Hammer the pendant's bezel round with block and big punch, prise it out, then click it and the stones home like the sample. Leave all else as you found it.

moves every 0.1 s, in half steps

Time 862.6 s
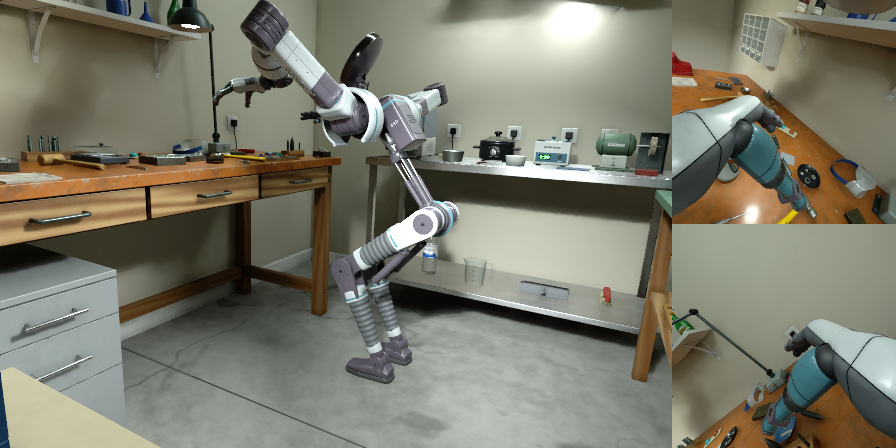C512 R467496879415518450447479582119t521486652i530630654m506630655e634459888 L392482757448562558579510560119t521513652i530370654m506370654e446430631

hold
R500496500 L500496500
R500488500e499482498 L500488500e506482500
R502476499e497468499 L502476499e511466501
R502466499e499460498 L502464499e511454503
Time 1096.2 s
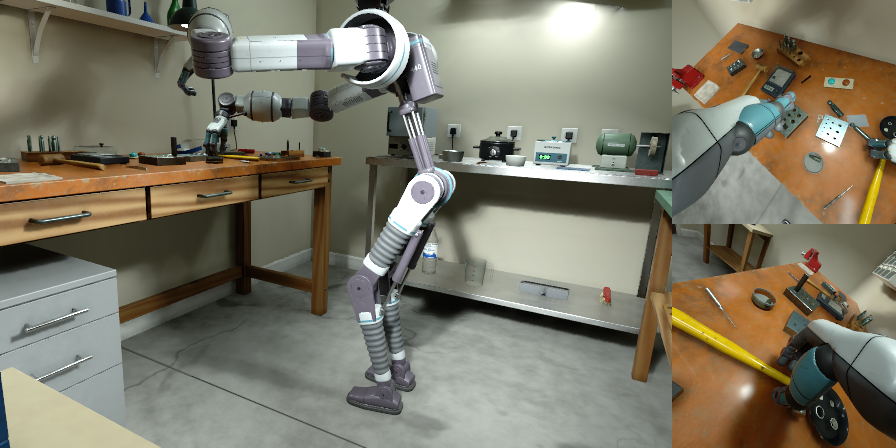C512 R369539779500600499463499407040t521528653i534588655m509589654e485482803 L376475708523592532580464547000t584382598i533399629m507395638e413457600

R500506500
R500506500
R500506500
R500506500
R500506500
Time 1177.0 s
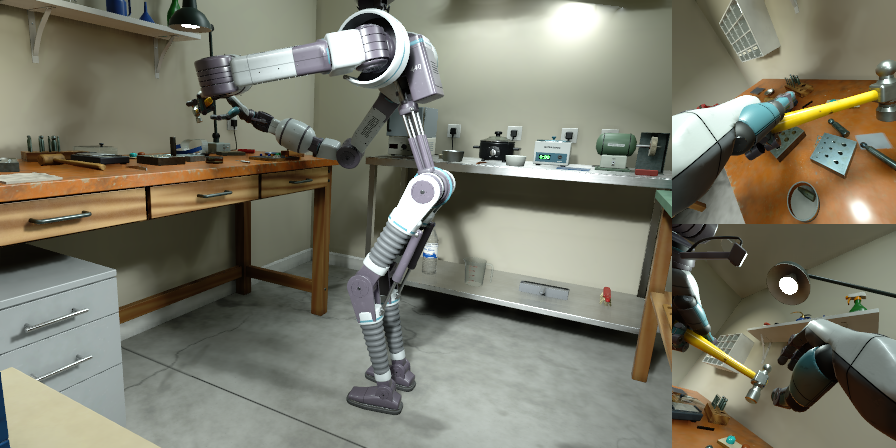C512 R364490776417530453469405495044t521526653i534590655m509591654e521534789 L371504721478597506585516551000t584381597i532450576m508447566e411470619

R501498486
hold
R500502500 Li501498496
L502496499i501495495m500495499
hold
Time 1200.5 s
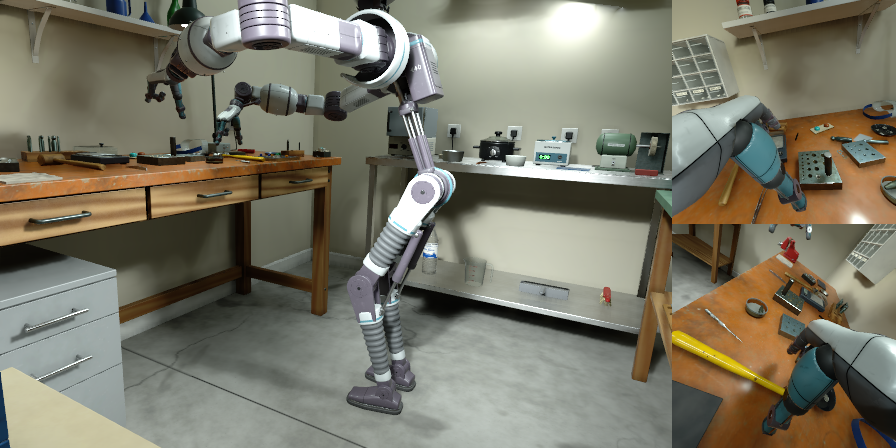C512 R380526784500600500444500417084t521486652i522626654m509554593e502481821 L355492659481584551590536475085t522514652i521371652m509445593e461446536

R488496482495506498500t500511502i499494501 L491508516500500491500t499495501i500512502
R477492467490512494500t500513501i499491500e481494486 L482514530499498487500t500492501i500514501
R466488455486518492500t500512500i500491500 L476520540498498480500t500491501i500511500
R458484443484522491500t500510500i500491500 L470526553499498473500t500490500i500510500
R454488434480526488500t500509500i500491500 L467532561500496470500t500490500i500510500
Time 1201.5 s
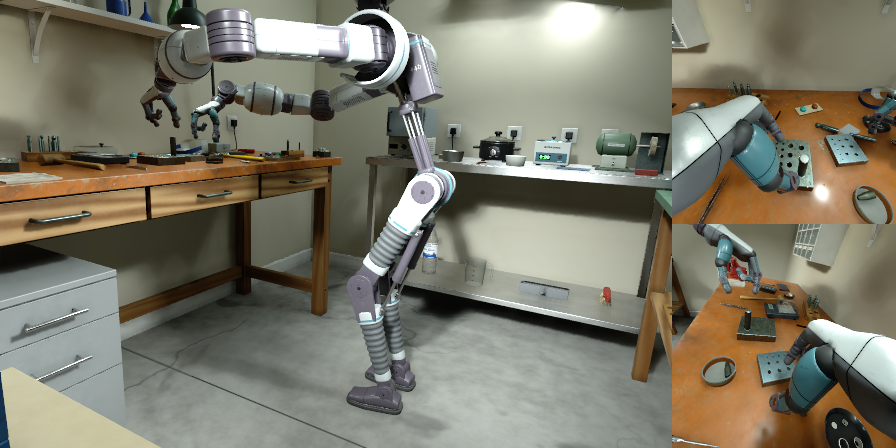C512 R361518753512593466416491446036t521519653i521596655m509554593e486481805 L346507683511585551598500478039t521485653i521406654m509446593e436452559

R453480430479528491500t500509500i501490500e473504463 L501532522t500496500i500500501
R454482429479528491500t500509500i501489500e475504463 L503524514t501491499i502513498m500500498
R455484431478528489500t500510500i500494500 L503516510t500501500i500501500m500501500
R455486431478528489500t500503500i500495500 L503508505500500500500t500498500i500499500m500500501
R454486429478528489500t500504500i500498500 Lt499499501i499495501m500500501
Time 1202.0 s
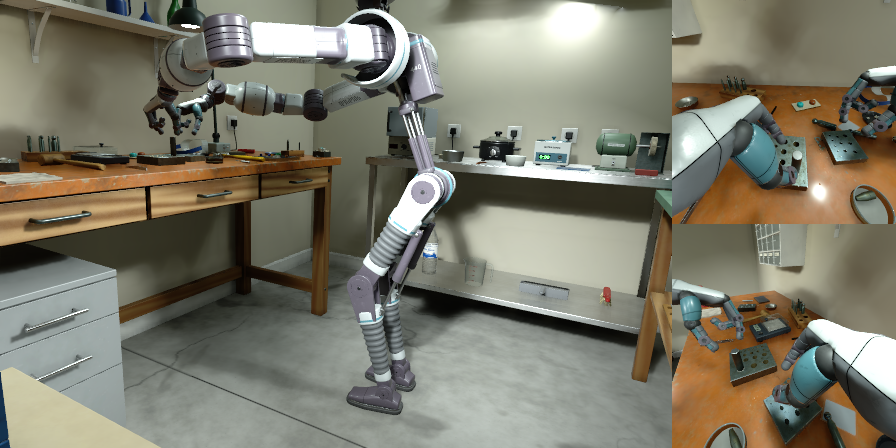C512 R348513733510583445404493472017t521532654i523583655m509554593e478482793 L346513687511585551598500478030t522478653i522410654m509446593e434454561

R454486429479528491500t501504499i501495499m500500499 Lt500497500
R458490432481526490500t501515496i502485496m500500497e480502463 L500500500
R465504437484522491500t500501500i500499500m499500500e482504467
R472520445487518493500i499505501m500500501e487512468
R479540454492512498500e494522469
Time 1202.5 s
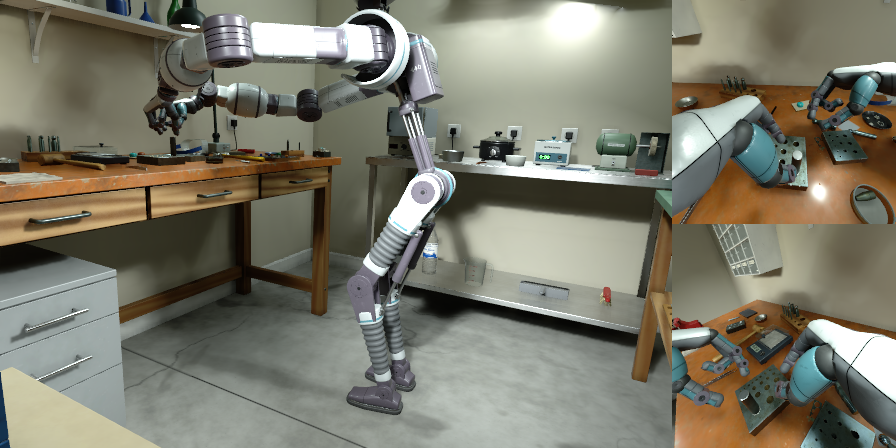C512 R338512715504571430400500494009t521537653i523578654m508554592e472483783 L346513687511585551598500478027t522475653i522409655m509446593e434454561

R487552464496508500500
R494560472
R498554476
R499538485500500500500
R500526491
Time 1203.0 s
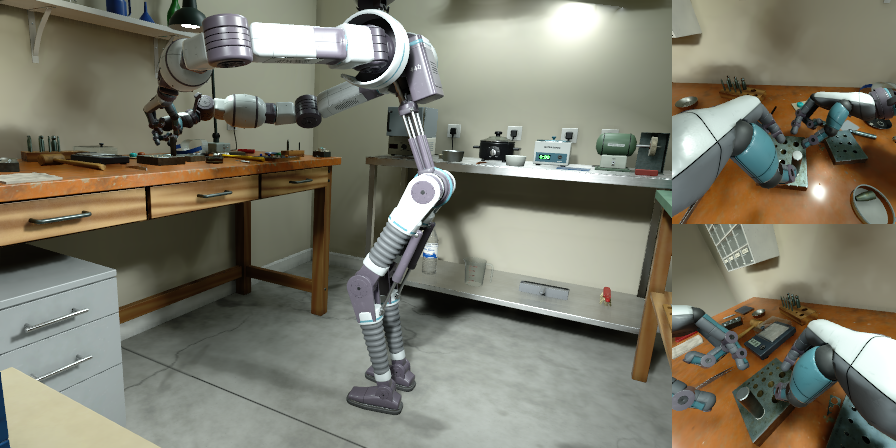C512 R336526707502570428400500497013t521535653i523581655m509554593e471490775 L346513687511585551598500478027t522475653i522409655m509446593e434454561

R500512496
hold
hold
hold
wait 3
R500508500 L502508504t500497500i501504500
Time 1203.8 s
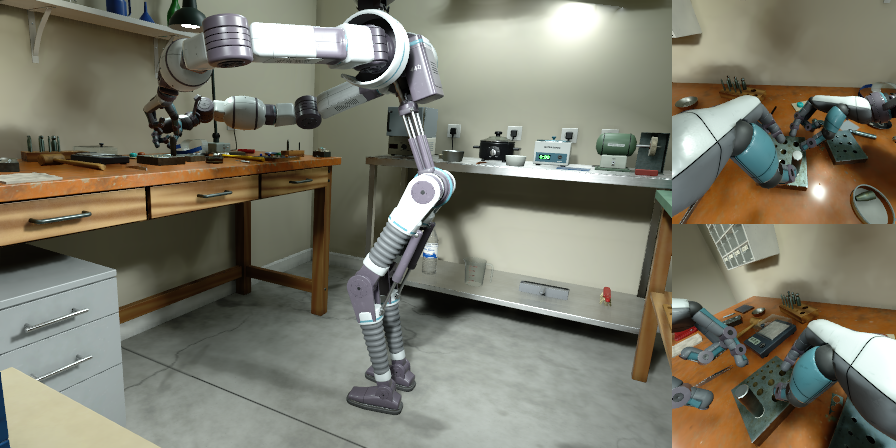C512 R335527707502570428400500497013t521535653i523581655m509554593e471490775 L346513687511585551598500478027t522475653i522409655m509446593e434454561

R500516500500502500500 L503518510t500496500i501505500
R499524498 L505528518t500496500i500504500
R499526498 L505532522500498500500t500493499i500508499m500500499e490506515
R500522500499502498500 L506532519t499500500i500501500m500499500
R500514500 L506526515t500498500i500501500m500500501
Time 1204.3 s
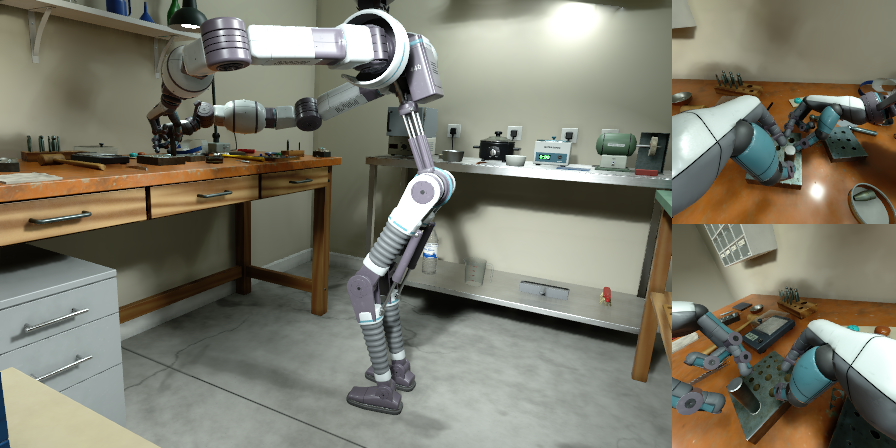C512 R335533706501570428400500498013t521535653i523581655m509554593e472493773 L347520691511585551598500479017t522469653i523417654m509446592e432456564

R502512499 L506520511t500498500i500502500m500500501
R501514497t499500500 L502510508t500496500i500504500
R499518498 Li501504500
R499522498t497499500 Lt500497500i501504500
R501524497 Lt500497500i501504500
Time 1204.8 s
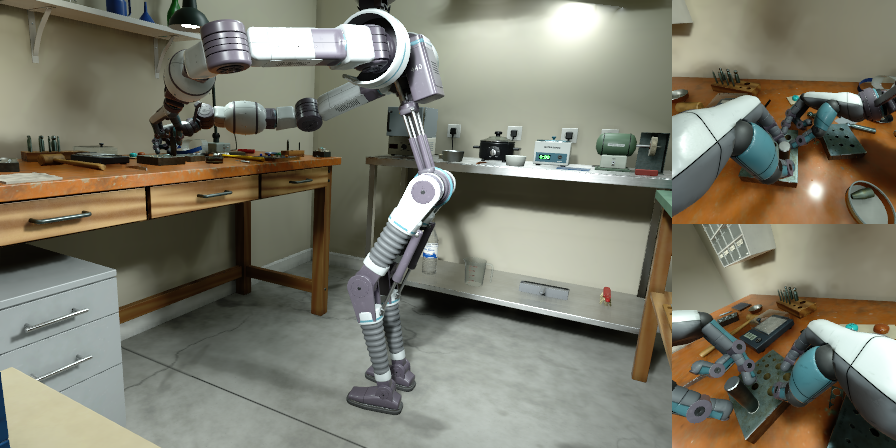C512 R335533707501569428400500499012t524535653i524581654m509554593e472493772 L348522693511585551598500479012t522466653i524420655m509446593e431457566

R500526496t495499500i499501501 Lt500497500i500504500
Lt500497500i500499500
Rt494499500 Lt499497500i499498500
Rt493500500 Lt500497500
Ri498503500 Lt500497500
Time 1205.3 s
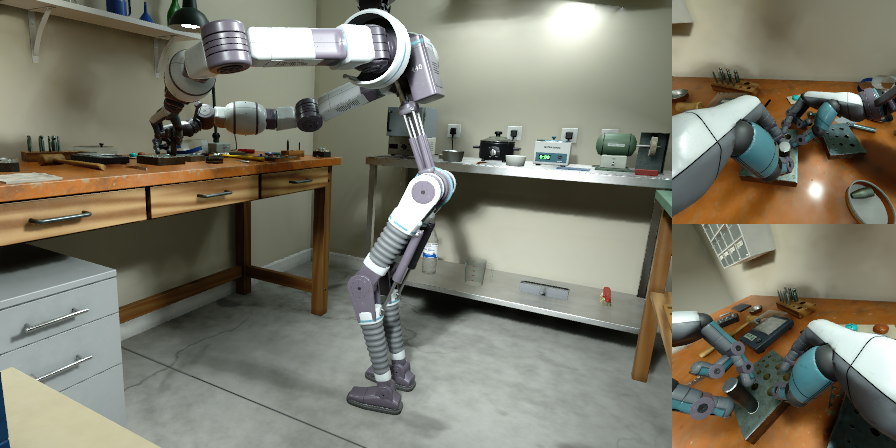C512 R335533707500569427400499499012t524535653i524580655m509554593e472494772 L349523693511585551598500479008t521461653i523420655m509446593e431457566

Rt492500500 Lt500496500
R500526496 Lt500496499i501505499m500500499
Rt491499500 Lt502484495i503518495m500500496
Lt503473489i505530489
Rt490498499 L493502499t504469487i506532487m500500496
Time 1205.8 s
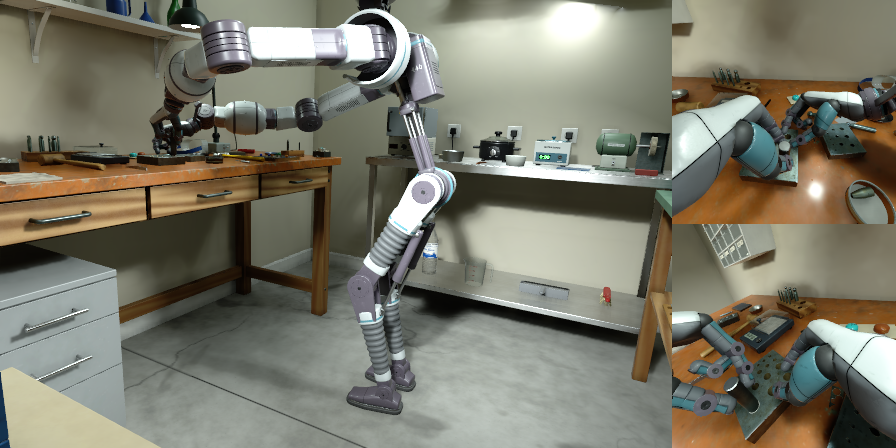C512 R336533707501569427400500498012t524535653i523581655m509554593e472493772 L349523693511585551598500479003t521458652i523423654m509446590e431457566

L491502500t504468487i506532486m500500496
Rt489498499i498503500 L491502500m500500496
Ri498503501 Lm500500496
Rt492500500i499501501 Lm500500496
Rt497508498i501492498m500500498
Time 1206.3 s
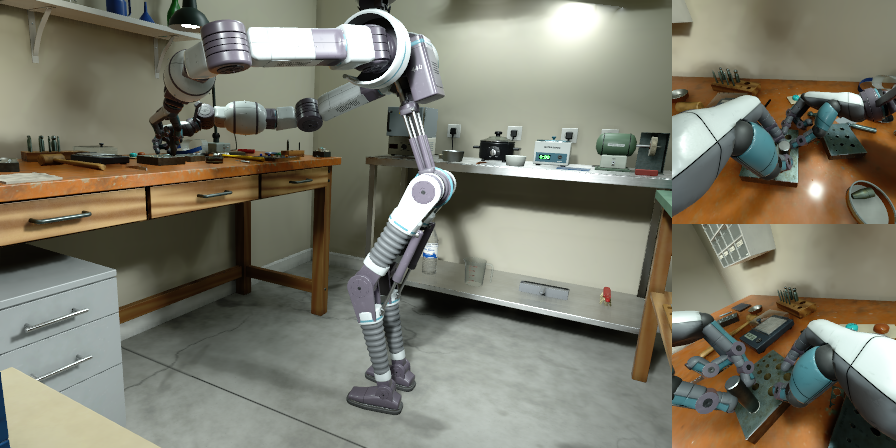C512 R335533707501569427400500499012t523535653i523581655m509554593e472493772 L348523693511585551598500479003t521457652i524423654m509445584e431457566

Rt499516496i502484496m500499496 Lm500500496
Rt499514497i502488497 L489502501
Rt497506499i500498500m500500496 L488502502
Rt493494501i498513503m500500503 L485504501m500499498
Rt491492501i498513503m500500503 L482504501
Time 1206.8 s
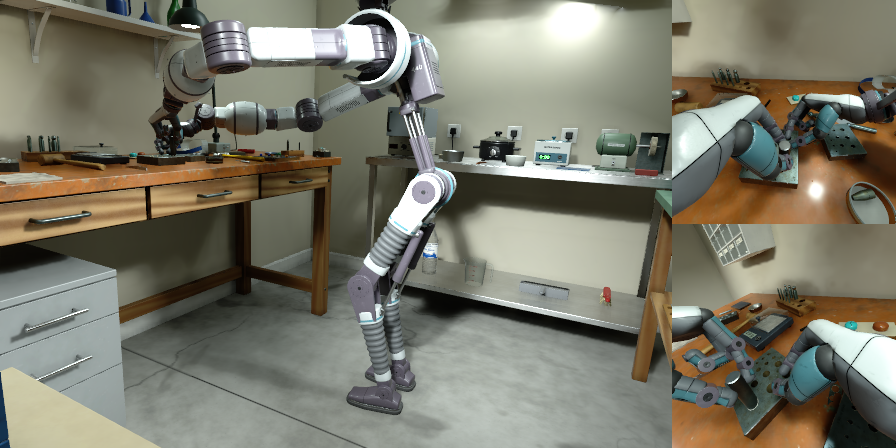C512 R336534707502569428400501498003t528540652i524573653m509554589e472494772 L348523693511585551598500479003t522458652i524423654m509445580e430457566

Rt490492502 L483504502
Rt489492501i498510502m500501502
R496506500500500500500t488491501i498511502 L496506500500500500500
Rt487490501i498513502
Ri498512502
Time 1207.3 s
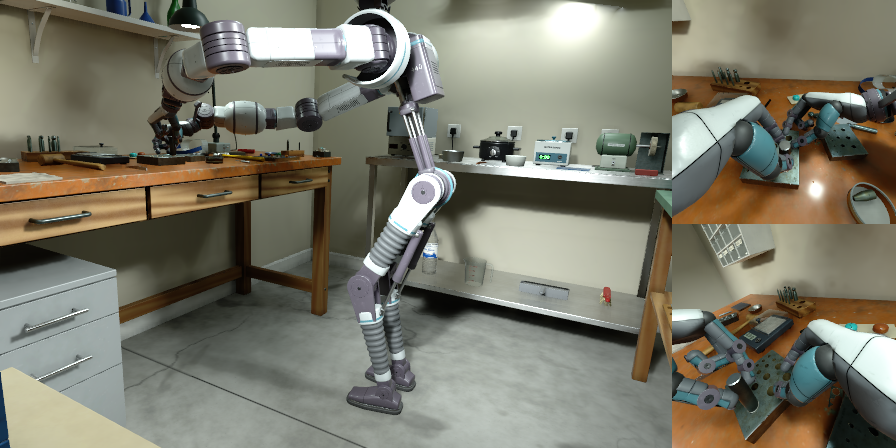C512 R335533707501569428400501499012t523536653i523582655m509554593e472493772 L347522693512585551598499479004t523458653i524424654m509444579e430457566

Rt490492500i499506501
Rt490492501
Rt491491501i500501501
R501518502
R500524500i500498500
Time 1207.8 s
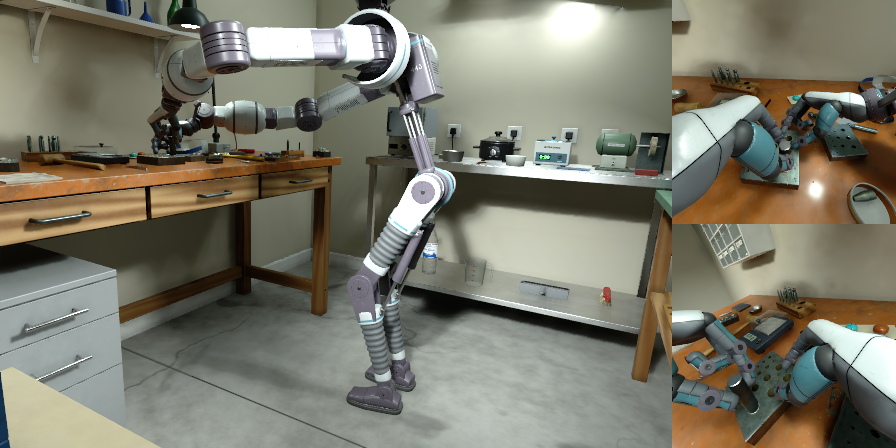C512 R335533707501569427400500499014t522536653i523587656m509554593e472493772 L347522693512585551598499478004t523458653i524423654m509444579e430457567

R502530499i500497499 L494504501
R504536498t490491500i500497499 L492504502
R504540498i500496499 L490506503
R503542496t489490500 L486506503
Ri499495499 L483506502501500502500
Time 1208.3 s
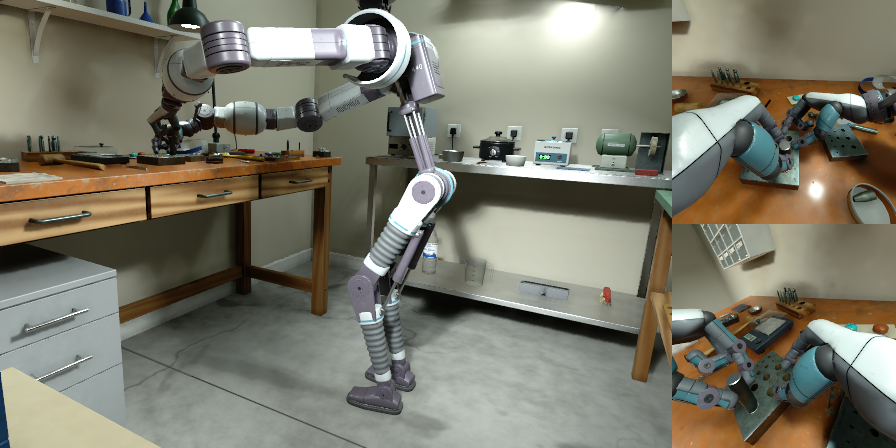C512 R335533707500568427400499499014t523536653i523585655m509554593e472494771 L347522693512585551598499478004t523458653i524424654m509444579e430457567

Rt488490501i499494499 L480506504
Rt487490501i499493499 L480506504
L480508504
Rt487489501i500492499 L481508503502498504500
Ri500491498
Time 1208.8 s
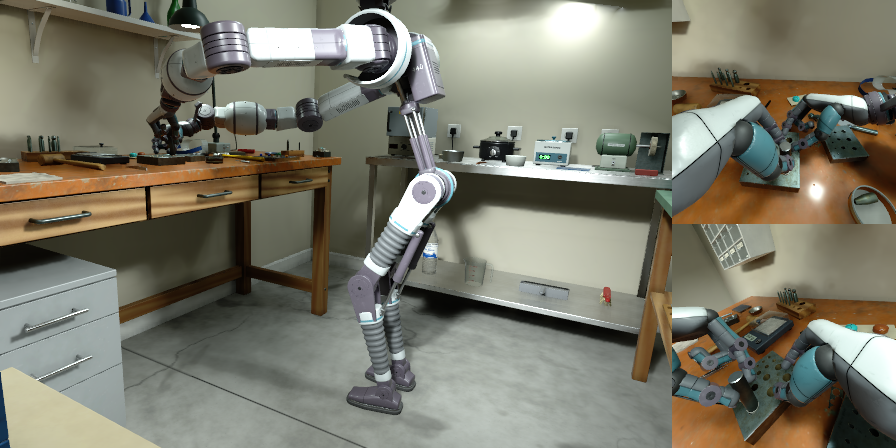C512 R335533707500568427400499499014t523536653i523585656m509554593e472494771 L346522693512585551598499479005t524460653i524425654m509444578e430457568

Rt486489501i500490498
Ri500490498
R504542495t485489500i500489498
L492510502
Rt483486500i499499499 L496510500
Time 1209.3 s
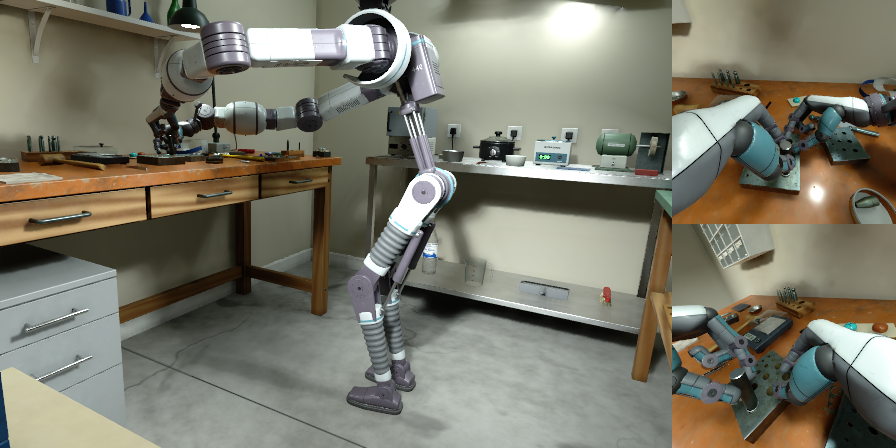C512 R335534707501568427400500499008t524537653i524575654m509554593e472494771 L345522694511585551598500479005t525460653i524425654m509444578e429458568

L502510499
Rt482486500i498503500 L505510497
Rt481486500i498504501 L506508499
R502536495t481485500i498505501 L504506500
R502530495t480485500i498506501 L500500500
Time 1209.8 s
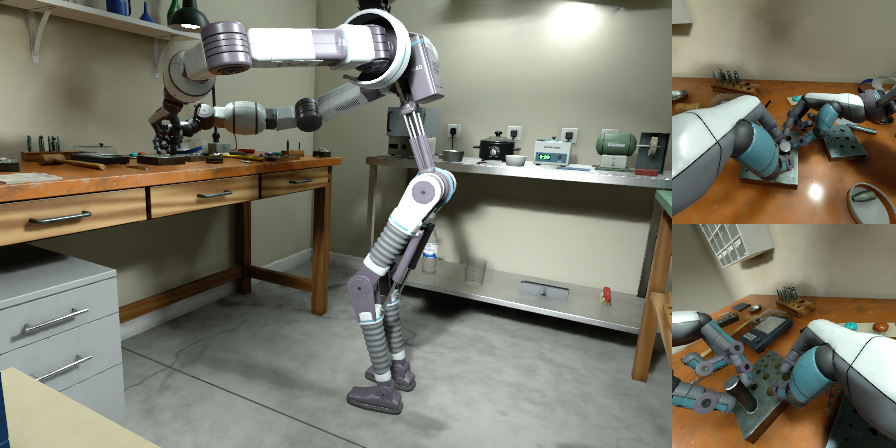C512 R335534707502568427400501499008t524536653i524576654m509554593e471493771 L348522693510585552598501479004t522460653i524425654m509444578e431458566

R502520499t480482499i497509501 L497496499
R500506504t480477499i497513501 L496486500
R501488513t481472498i496515500 L497476499
R506472524t483472498i498508500 L500462500
R507464526t495488499i500501500 L501452502
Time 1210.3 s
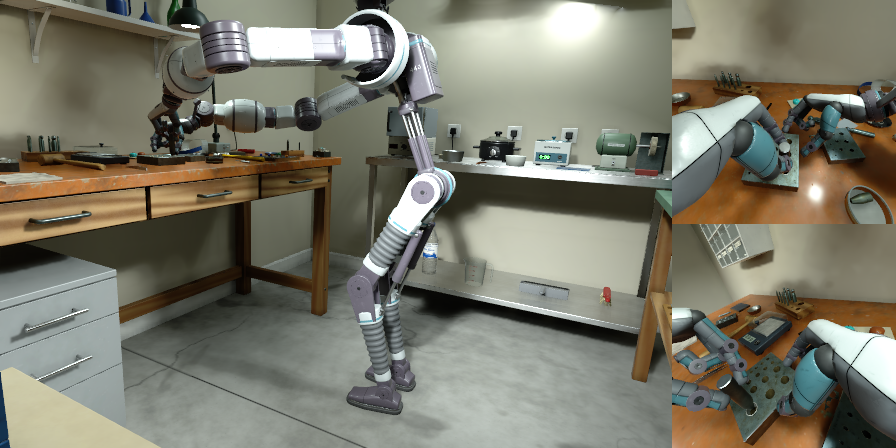C512 R335530709502569428400501499043t505511652i521594655m509554593e472492774 L347518693511585552598501479004t519459653i524425654m509444578e431456565

R503466519t512509502 L501446502e499476498
R503480510t515515502 L502452499t508467487
Rt512513501 L501466497
Rt506507500 L499478498
hold
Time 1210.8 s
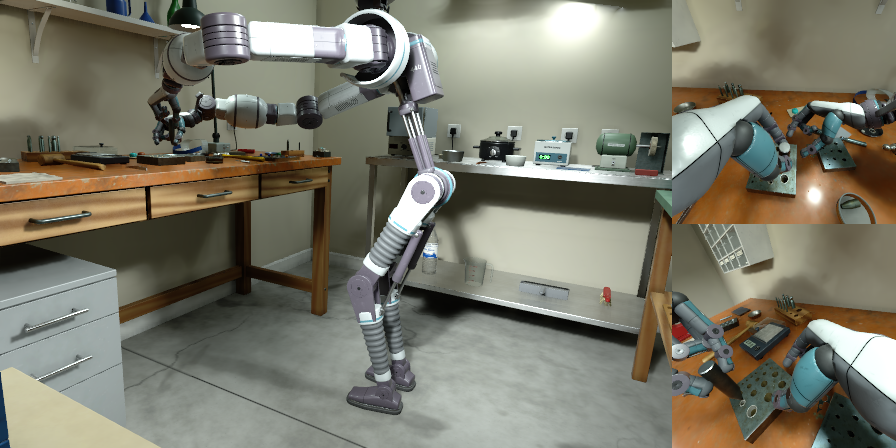C512 R336525712501569428400500499030t521523653i522592655m509554593e473490777 L348506693510585552598501479004t519459653i524425654m509444578e432452564

hold
L501502502
Lt509467487
hold
hold
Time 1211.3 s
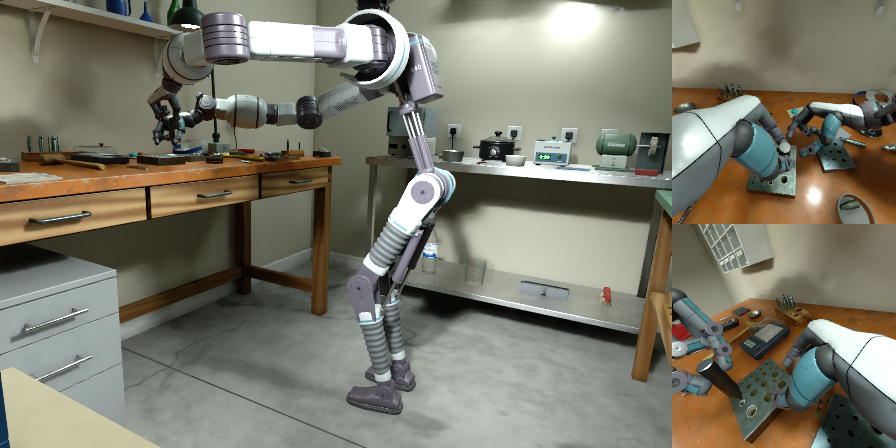C512 R336525712501569428400500499028t521524653i522592655m509554593e473490777 L348505693511585552598501479004t520459653i525425654m509444578e432452564

hold
hold
hold
L504502498
R502504499 L506502499t509466486i505529487
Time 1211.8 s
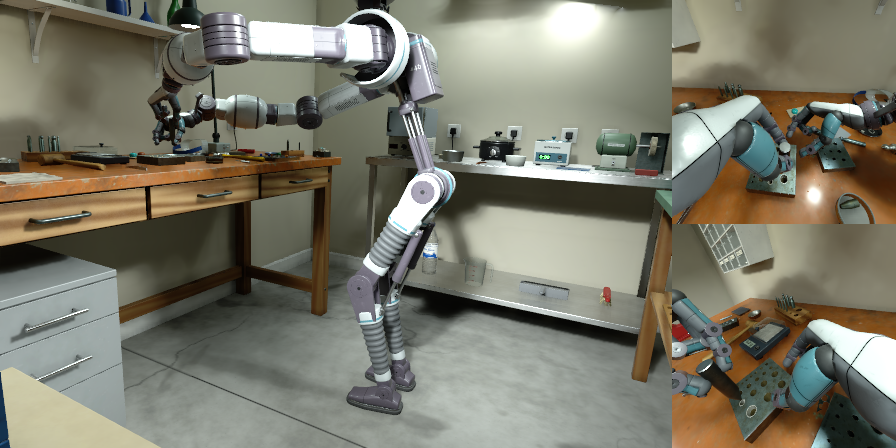C512 R336525712501569428400500499028t521524653i522592655m509554593e473490777 L348506693511585552598501479004t520460653i524425654m509444578e432452564

hold
hold
R502502504499500498500t500499500 L500500500
R506500511496502497500e506498515 L501500506501498497500t508462483i507533484
R513498520494506497500e515506528 L505500513505496493500t508460482i507535483
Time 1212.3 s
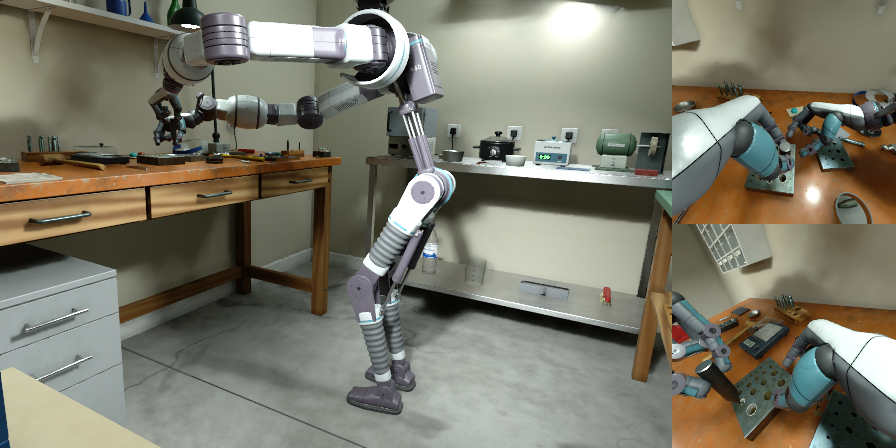C512 R337525714501568427400502500029t521524653i522592655m509554593e473490778 L348506694511584552598499480004t523460653i524425654m509444578e432452564

R525496537487510493500e532518542 L506498524511494487500
R533494552480514493500e543528554 L509498534515492482500
R541492566475518491500e556532565 L512498543518490479500
R548490574471520489500 L515500549521486475500
R551488577470520487500 L515498549522486474500
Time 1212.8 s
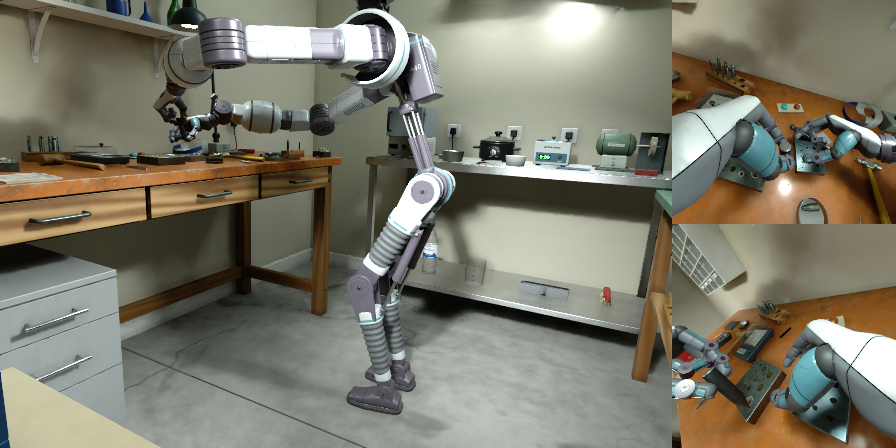C512 R347522730494552415402512515029t521523653i522592655m509554593e486497794 L352505705521571567598483488004t523460653i524425654m509444578e429454568

R553490576470520487500 L515500549524486473500
R552490574471520489500 L515498549525486475500
R550490575471520489500e572522556 L516498550525486475500e488512520
R549490573470520487500 L516498550524486473500
R549490569470520487500 L518500549522486474500
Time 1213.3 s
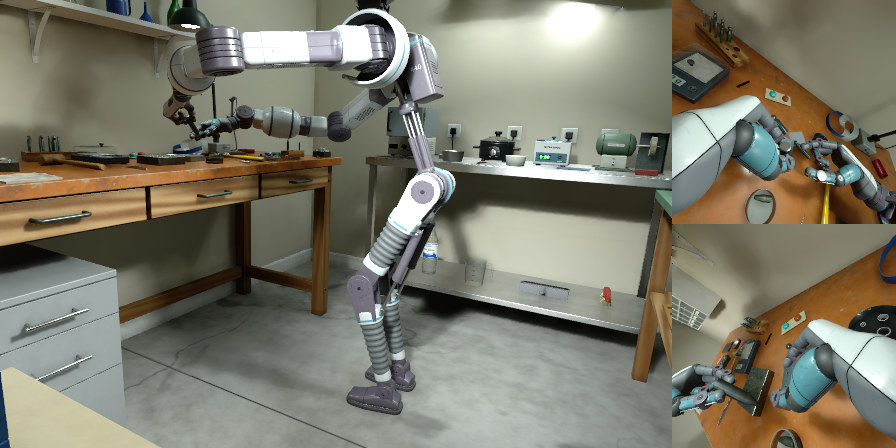C512 R360518749480529406409529528029t521523653i522592655m509554593e506504810 L356503720525548584592461494004t523459653i524425654m509444578e426458573

R547490561470520487500 L518502549522488474500
R544488556473520488500 L516500550524488473500
R542490552473520488500 L516500550524486473500
R540490549471520489500e561506533 L519500551522486474500
R539490547471520489500 L519500551522486474500e490520524
